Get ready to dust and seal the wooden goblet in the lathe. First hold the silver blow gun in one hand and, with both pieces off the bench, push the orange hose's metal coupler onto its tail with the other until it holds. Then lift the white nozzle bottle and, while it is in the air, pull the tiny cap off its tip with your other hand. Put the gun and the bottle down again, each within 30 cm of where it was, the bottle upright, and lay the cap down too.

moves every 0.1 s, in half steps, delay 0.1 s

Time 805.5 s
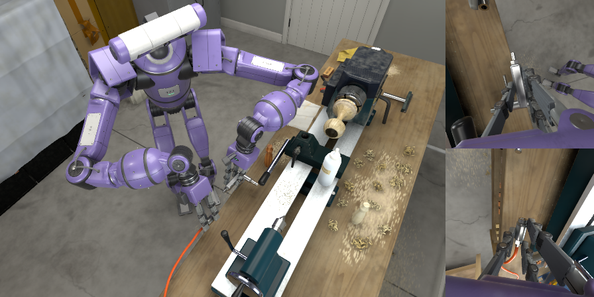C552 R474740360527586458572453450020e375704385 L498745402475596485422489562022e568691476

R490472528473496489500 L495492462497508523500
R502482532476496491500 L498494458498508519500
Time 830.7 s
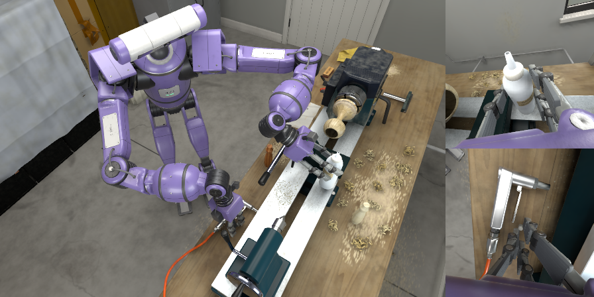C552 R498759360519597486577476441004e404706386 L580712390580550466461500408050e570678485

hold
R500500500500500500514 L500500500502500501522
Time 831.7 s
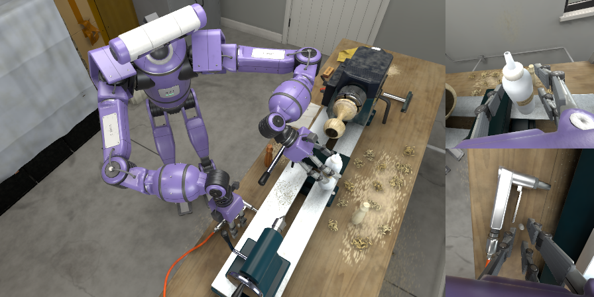C552 R498759360519597486577476441020e404706386 L580713390580550467461500408072e570679485

R495458503 L466474514
R488444508 L451462519
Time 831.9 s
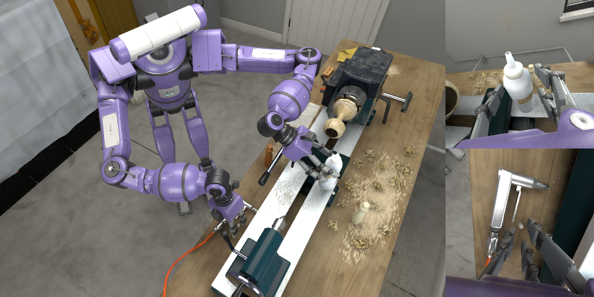C552 R498756360519597486577476441020e403704385 L577710391580550467461500408072e570678484

R480438512 L447456521
R477442515 L452456521500500500500e497478487
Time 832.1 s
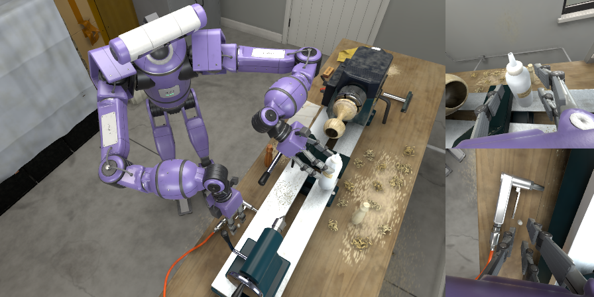C552 R496749361520597485577476441020e401701384 L571706393580550466461500408072e570677483

R483458512 L465466515e498472490
R489476507 L480478509e499484494
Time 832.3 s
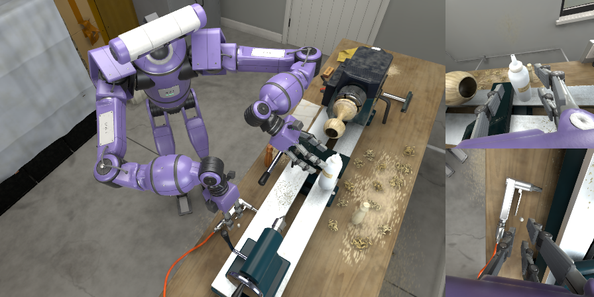C552 R494743363520597485577475441020e399699383 L566701396580550466461500408072e570674482

R497488503 L492492504e500492497
hold
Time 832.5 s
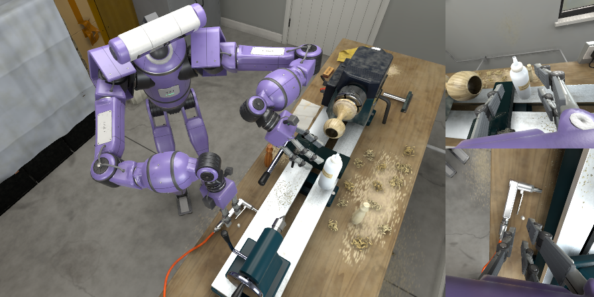C552 R493741364520597485577476441020e399698383 L564699396580550466461500408072e570673482

hold
hold
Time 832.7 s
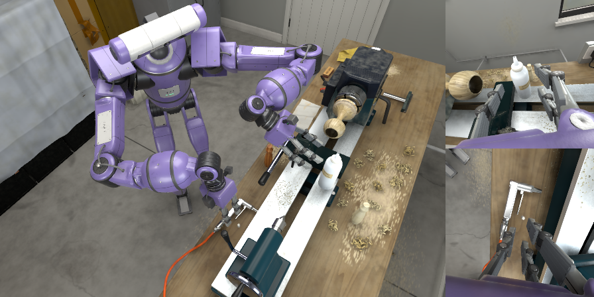C552 R493741364520597486577476441020e399698383 L564699396580550466461500408072e570673482

hold
hold
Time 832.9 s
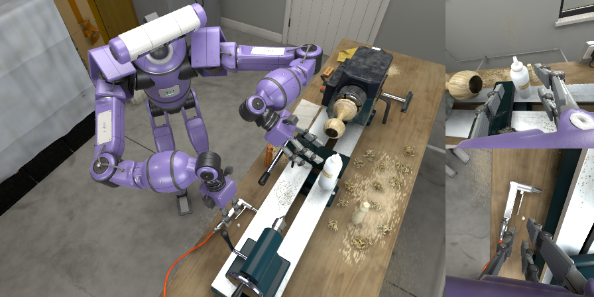C552 R493741364519597486577476441020e399698383 L564699396580550466461500408072e570673482

hold
hold
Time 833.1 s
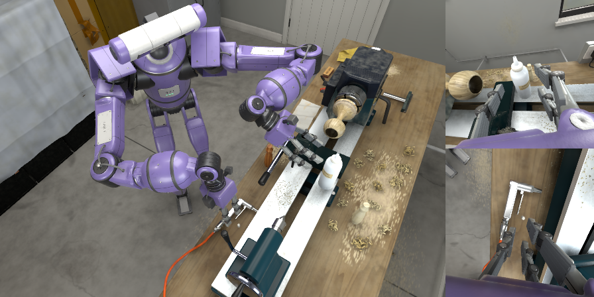C552 R493741364519597486577476441020e399698383 L564699396580550466461500408072e570673482

hold
hold
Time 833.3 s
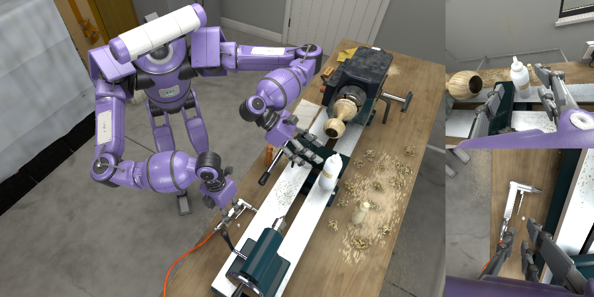C552 R493741364519597486577476441020e399698383 L564699396580550466461500408072e570673482

hold
hold
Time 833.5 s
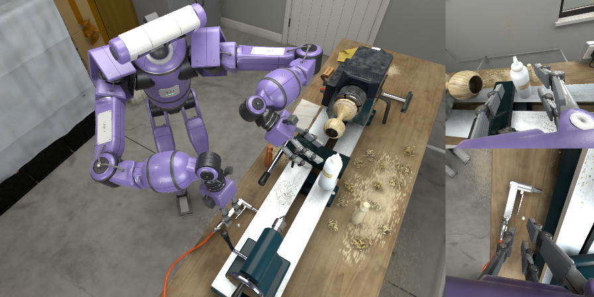C552 R493741364519597486577476441020e399698383 L564699396580550466461500408072e570673482

done
